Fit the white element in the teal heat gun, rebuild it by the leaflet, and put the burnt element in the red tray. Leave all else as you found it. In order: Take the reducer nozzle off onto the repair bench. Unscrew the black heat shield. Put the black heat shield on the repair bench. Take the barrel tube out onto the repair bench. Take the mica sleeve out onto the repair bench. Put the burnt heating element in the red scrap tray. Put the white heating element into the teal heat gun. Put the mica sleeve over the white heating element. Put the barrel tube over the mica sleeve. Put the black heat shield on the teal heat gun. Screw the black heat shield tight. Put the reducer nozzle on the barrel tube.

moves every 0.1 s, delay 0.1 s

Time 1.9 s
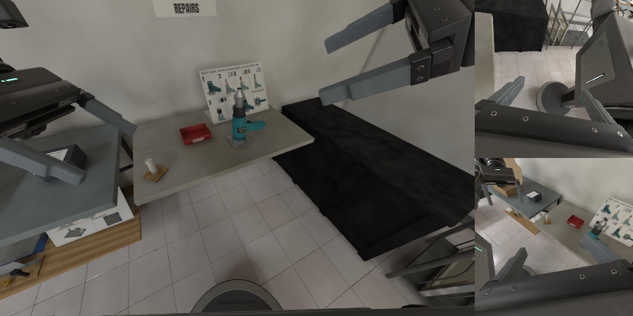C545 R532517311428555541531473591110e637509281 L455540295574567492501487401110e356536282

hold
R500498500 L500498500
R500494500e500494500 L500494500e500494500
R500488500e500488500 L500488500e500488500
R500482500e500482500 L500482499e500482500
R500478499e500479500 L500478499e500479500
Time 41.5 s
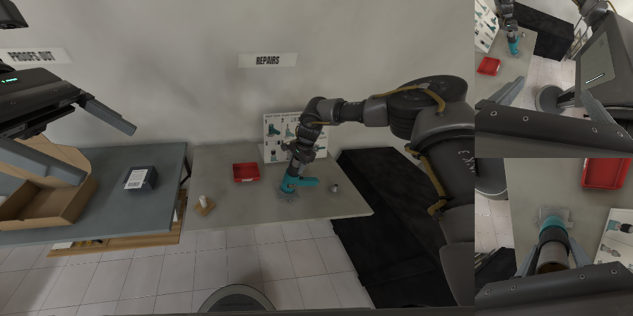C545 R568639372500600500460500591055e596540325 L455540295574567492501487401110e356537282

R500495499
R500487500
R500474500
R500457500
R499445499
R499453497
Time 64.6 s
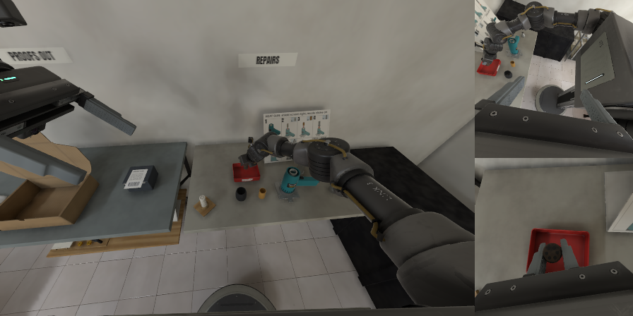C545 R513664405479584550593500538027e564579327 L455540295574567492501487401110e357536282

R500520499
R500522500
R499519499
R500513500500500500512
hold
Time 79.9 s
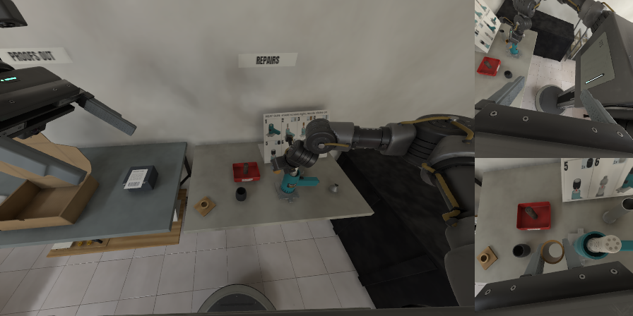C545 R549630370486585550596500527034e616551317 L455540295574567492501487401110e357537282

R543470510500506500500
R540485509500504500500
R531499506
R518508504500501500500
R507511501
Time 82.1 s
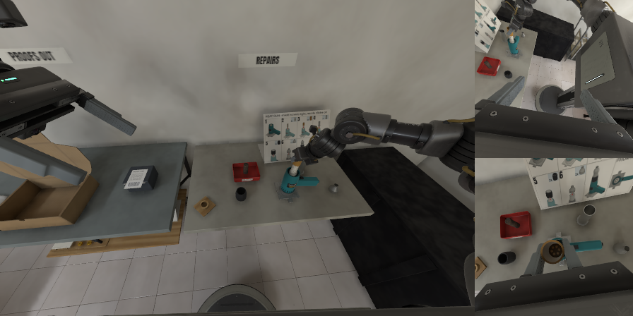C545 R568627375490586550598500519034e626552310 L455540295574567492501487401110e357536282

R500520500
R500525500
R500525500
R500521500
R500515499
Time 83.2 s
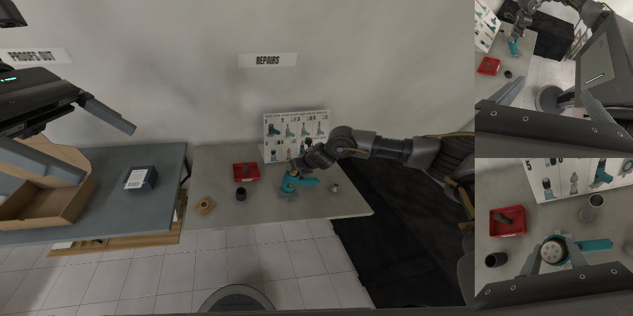C545 R568641375490586550598500519046e625561310 L455540295574567492501487401110e356536282

R500484500
R500472500e501481500
R500464500e501475500
R503466504
R507475510500501500511
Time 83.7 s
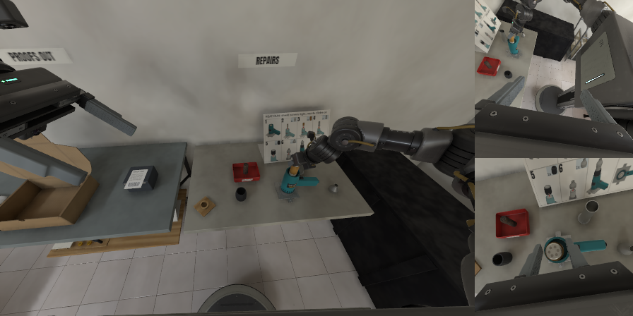C545 R568630375490586551598500519046e626553310 L455541295574567492501487401110e356537282

R517489523500503500500
R527501534501504500500
R533513541501505500500
R535521543501506500500
R533529541501507500500
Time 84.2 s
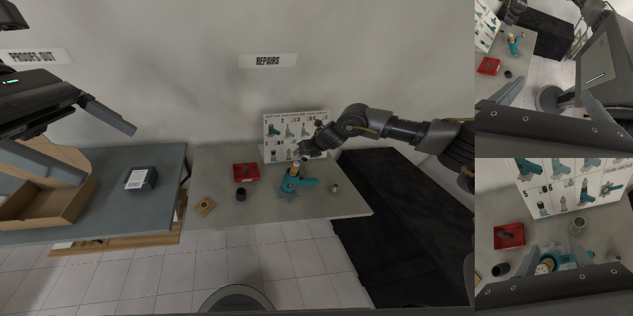C545 R579629390493585551599500513057e625555311 L455541295574567492501487401110e356537282

R532534539502507499500
R529539534502506499500
R526542529502506500500
R518538519
R510531509
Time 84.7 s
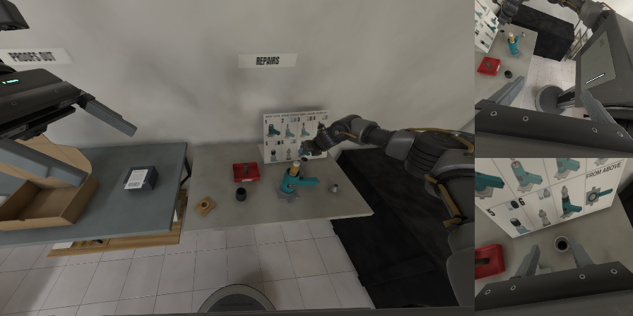C545 R593645406498585553600500503057e617564315 L455541295574567492501487401110e356537282

R503521503
R501512500501501499500
R499505500
hold
hold
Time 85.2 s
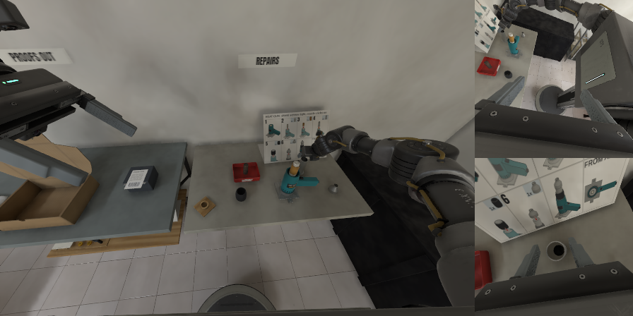C545 R595655408499584554600500501057e613571317 L455541295574567492501487401110e356537282

hold
R501506499
R501513499
R500523500
R499529500
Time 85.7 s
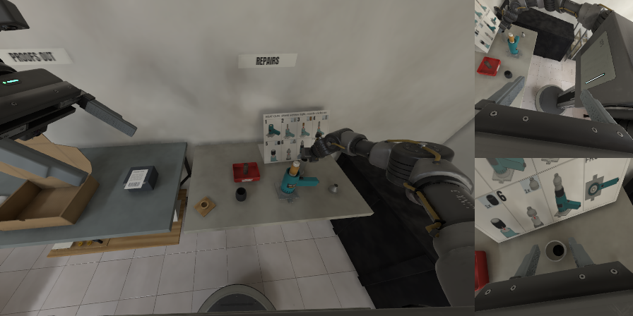C545 R595660408500584554600500501057e612574317 L455541295574567492501487401110e356537282

R499526500
R500517499
R500508500
hold
hold
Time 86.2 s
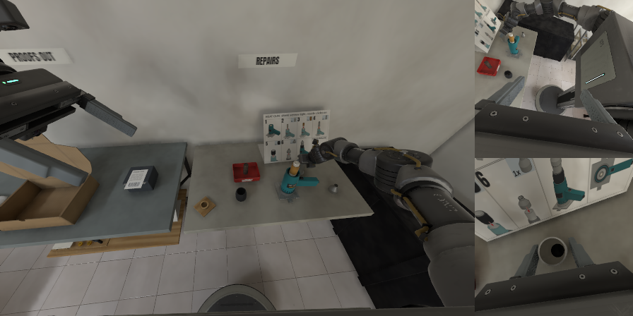C545 R595668408500584554600500501057e608580317 L455541295574567492501487401110e356537282

R500499500500500500460
R501499500500500500460
R501500500500500500460
R500500500500500500460
R500500500500500500490
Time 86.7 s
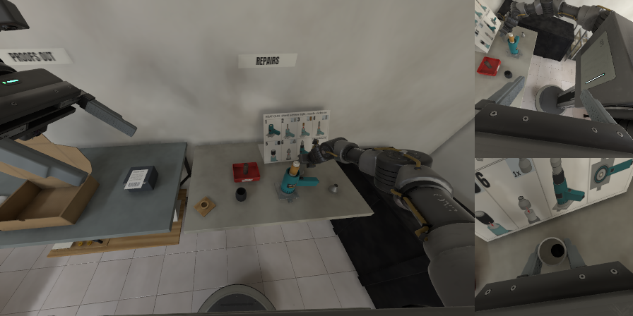C545 R595668408500584554600500501041e608580317 L455541295574567492501487401110e356537282

R500500500500500500490
R500499500500500500490
R500493500
R499484499
R498469498500499500500
R496456496e518469498
R492447493500497500500e520463497
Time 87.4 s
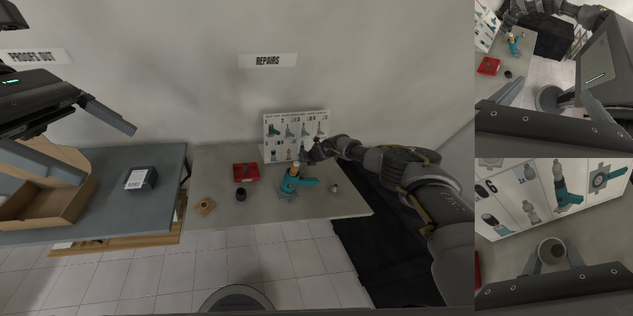C545 R595660408499584554600500502041e613572316 L455541295574567492501487401110e356537282

R488444489500496500500
R484444485500496500500
R482446482500496500500
R480448479499495500500
R478450477499495500500
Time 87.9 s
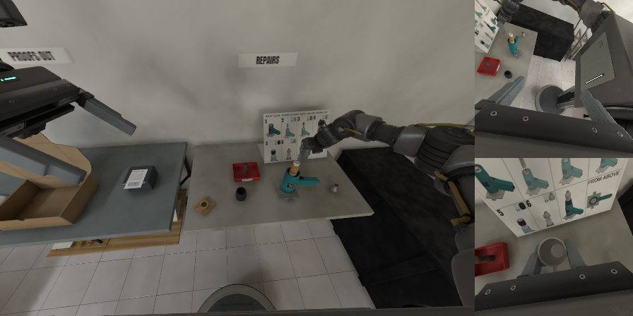C545 R588632401496584554600499508041e622555312 L455540295574567492501487401110e356536282

R476452474499495501500
R474455470500495500500
R473460465500495500500
R472468461499496500500e504477494
R474482463499497500500e502484496
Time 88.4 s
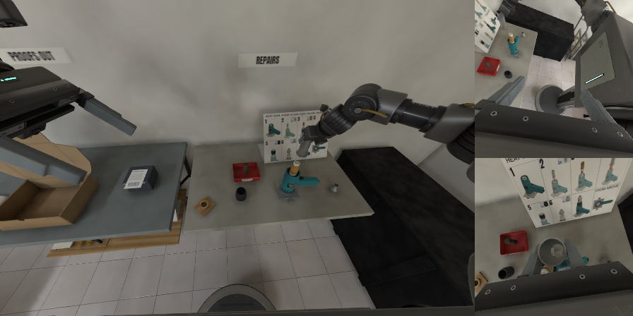C545 R575610386491584554599500516041e627543308 L455540295574567492501487401110e356536282

R479495467e501492498
R487508479
R494514490
R498517497
R500514499500499501500
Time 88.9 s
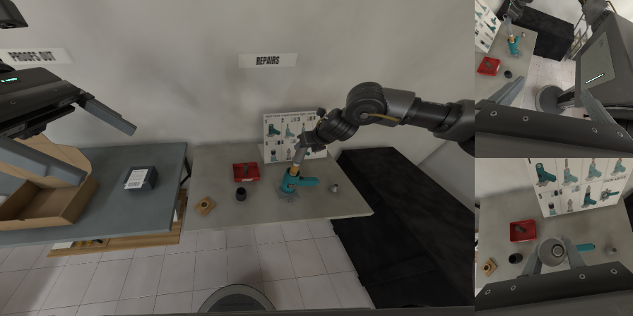C545 R568611375491584553598500518041e627543309 L455540295574567492501487401110e356537282

R500510500
R500505500
R500502499
hold
hold
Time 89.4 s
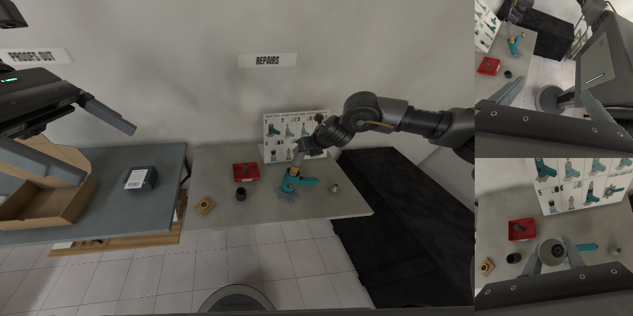C545 R568614375489584553598500519041e627545308 L455540295574567492501487401110e356537282

hold
R500501503495500498500
R499503506490500498500
R498503506492500498500
R499503502
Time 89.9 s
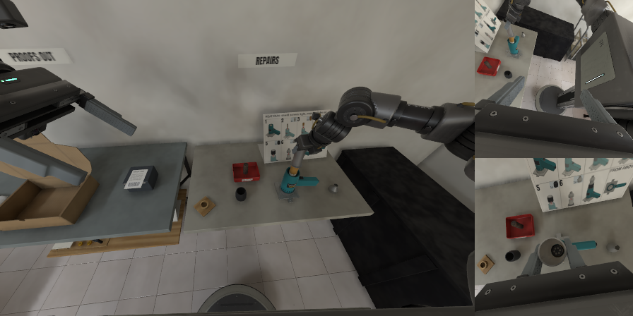C545 R567616377491589545598500519041e623544312 L455540295574567492501487401110e356537282

R500501498
R502500494
R502501494503500501500
R501502495506500502500
R500502497506500502500
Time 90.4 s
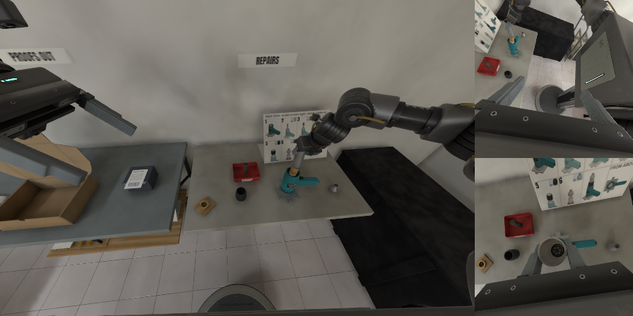C545 R568617375491587549598500519041e625545310 L455540295574567492501487401110e356537282

R500502498505500501500
hold
R500500499502500500500
hold
hold
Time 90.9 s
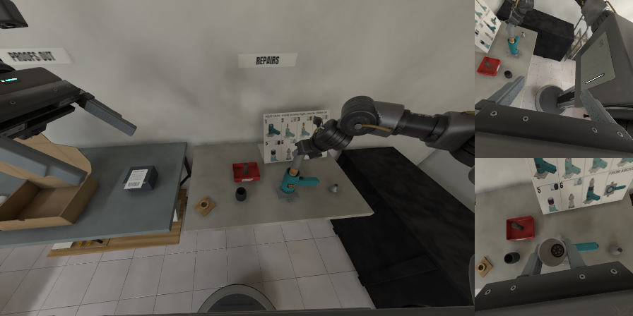C545 R568617374490584553598500519041e627547308 L455540295574567492501487401110e356537282

hold
R500505500
R500511500
R500520500
R501524501
R501521501
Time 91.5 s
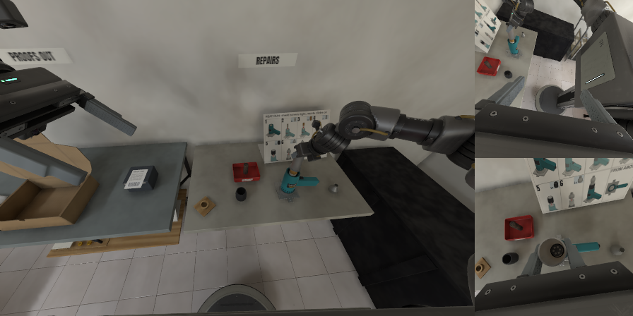C545 R568622375490584553598500519041e627550309 L455540295574567492501487401110e356537282

R500515500
R500510499e500502501
R500508499e500501501
hold
hold
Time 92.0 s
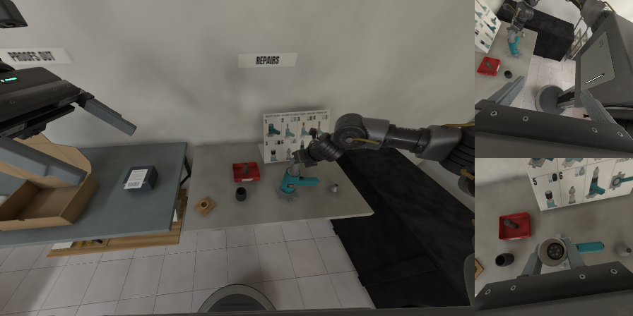C545 R568630375490584553598500519041e627554309 L455540295574567492501487401110e357536282

R500499500
hold
hold
R500501500
R500503500
R500504500
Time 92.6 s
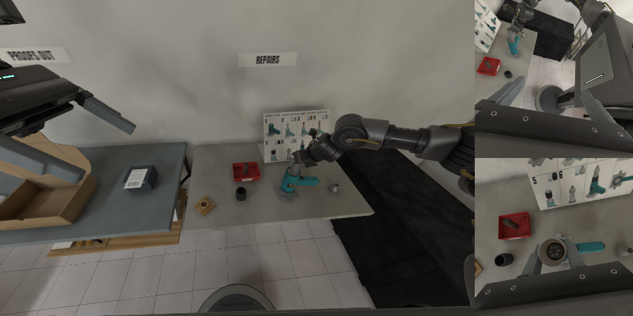C545 R568630375490584553598500519041e627554309 L455539295574567492501487401110e357536282

R500504500500500500512
hold
R500502499
hold
R500499500
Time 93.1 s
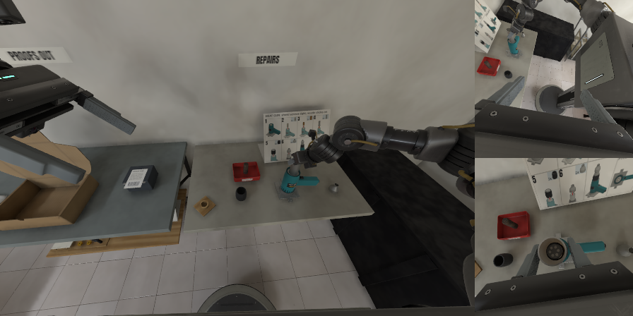C545 R568631375490584553598500519053e627555309 L455539295574567492501487401110e357536282

R500493499
R500486499
R500475500
R499467500
R494468499499499500500
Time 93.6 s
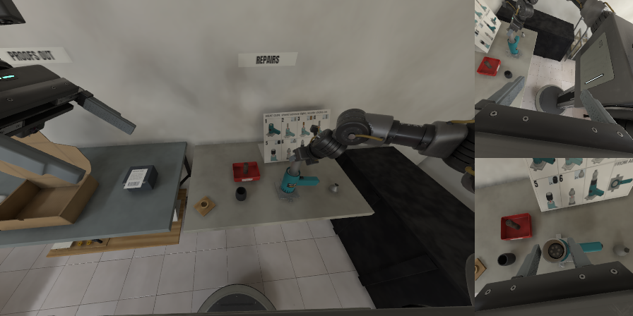C545 R568624375490584553598500519053e627552309 L455539295574567492501487401110e357536282

R486476498499497499521
R469487496497491497500
R455497493495485494500
R448508491492480492500
R446516490491476491500e454497527
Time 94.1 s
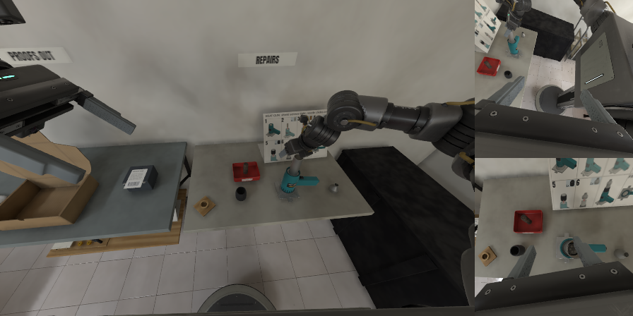C545 R554616373487587547594496534074e620544314 L455539295574567492501487401110e356536283

R448524489491474490500e452500525
R451528489491474490500
R454533489491474490500
R457534490491475491500
R459538490491474491500
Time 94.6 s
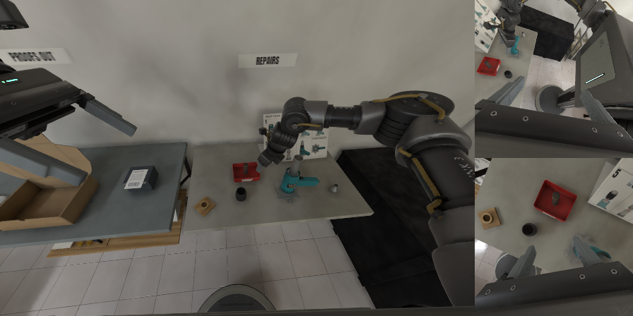C545 R527633367487596523565491576074e589548328 L455540295574567492501487401110e356537282

R461540490491474491500
R466543490491475491500
R470545491492475491500
R474547493493478492500
R479546494494482493500
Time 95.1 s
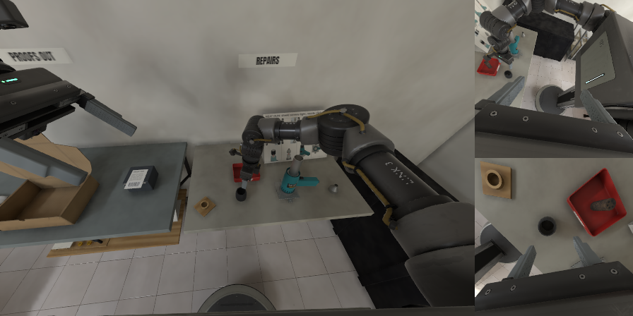C545 R510655362496600504525497597074e559560331 L455540295574567492501487401110e357537282

R488539496496489496500
R495529498499495498500
R500518500
R501509500
R500504500
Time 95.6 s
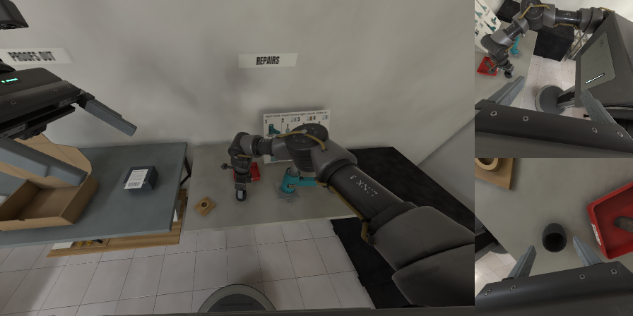C545 R506668361501600500515500599074e548568328 L455540295574567492501487401110e356537282

hold
hold
hold
hold
hold
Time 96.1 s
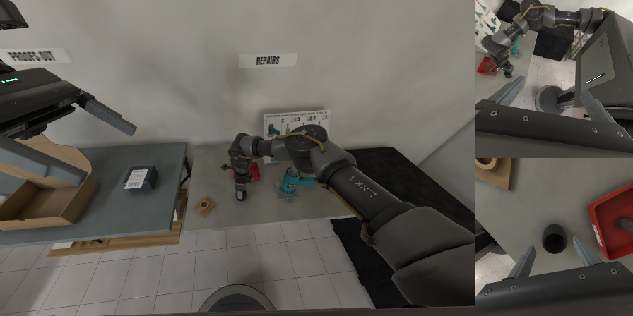C545 R506669361500600500515500599074e548569328 L455540295574567492501487401110e357537282

R501504501
R501510501
R500518500
R500522500
R500520500
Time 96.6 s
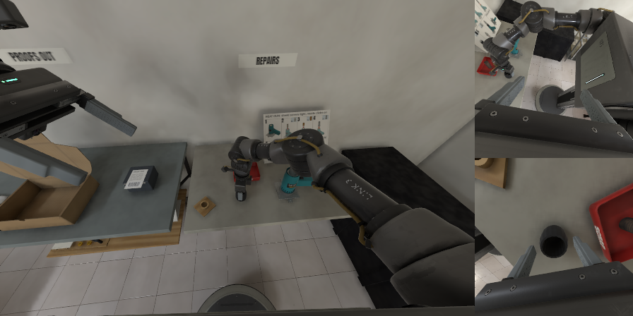C545 R507675361500600500515500599074e546574327 L455540295574567492501487401110e356537282

R500513500
R501507500
hold
R500500500
R500499500500500500460
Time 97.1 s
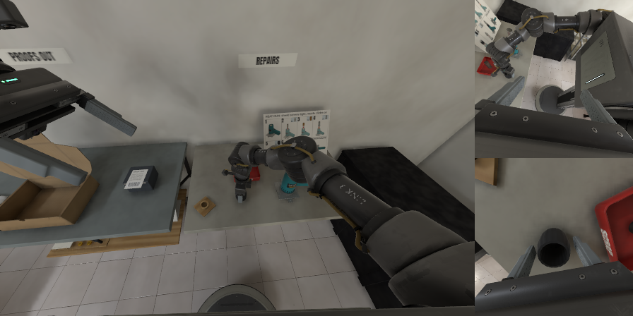C545 R507679362500600500515500599074e544577326 L455540295574567492501487401110e356537282

R500499500500500500460
R500500500500500500460
R500500500500500500460
R500499500500500500490
R500494500500500500490
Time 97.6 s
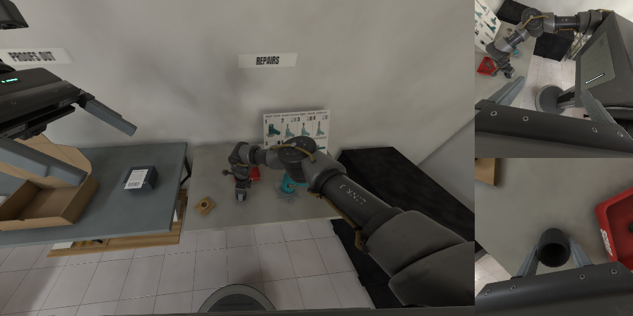C545 R507679362500600500515500599055e544577326 L455540295574567492501487401110e356537282

R501485500500500500490
R503471501500499500500
R507458503500498500500
R513450505500494500500
R520448507499491500500
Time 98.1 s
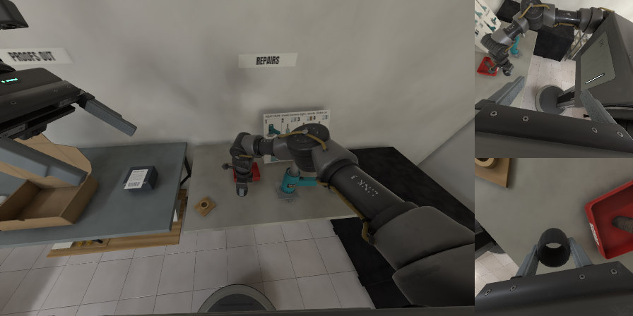C545 R509663363500600501511499599055e552564329 L455540295574567492501487401110e357537282

R525448508499489500500
R528450509499489500500
R531451510499489500500
R533453510499488500500
R535454509500488500500
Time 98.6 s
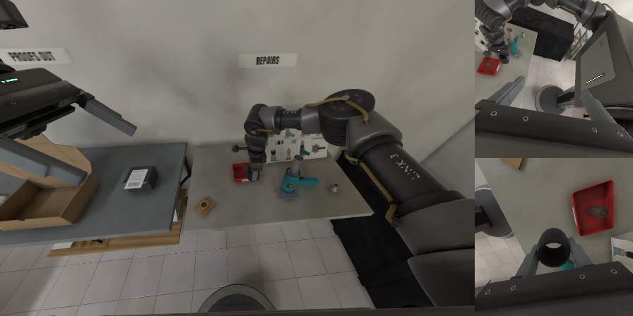C545 R522640367500600500494500600055e564548331 L455540295574567492501487401110e356537282

R537456508500488500500
R540458508500489500500
R542461507499488500500
R545466506499488499500
R548469505500489499500
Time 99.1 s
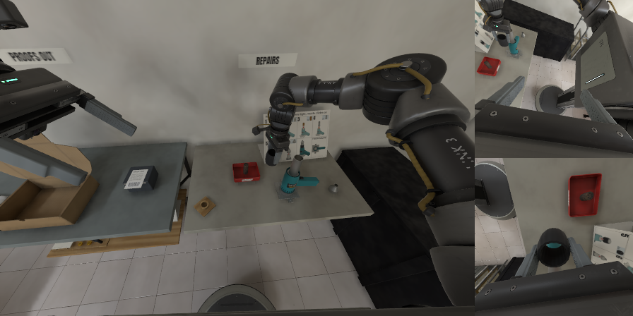C545 R544617371500600500471500596055e582529327 L455540295574567492501487401110e356537282

R551475504500490500500
R551482502500491500500
R544494500500493500500
R532504498
R517511498
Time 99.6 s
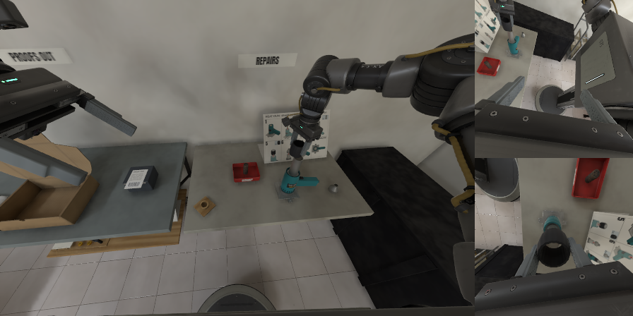C545 R565610372500600500458500591055e595523322 L455540295574567492501487401110e356537282

R506512500
R501509501500500499500
R500506500
hold
R500501499
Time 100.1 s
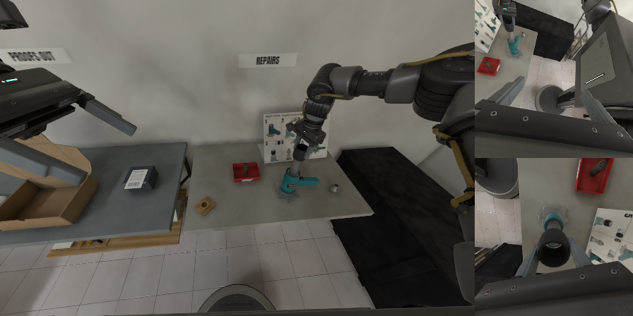C545 R568615372500600500458500591055e598526321 L455540295574567492501487401110e357537282

hold
hold
hold
R500501498506500500500
R501502496510500500500e522496489
R501502496509500501500
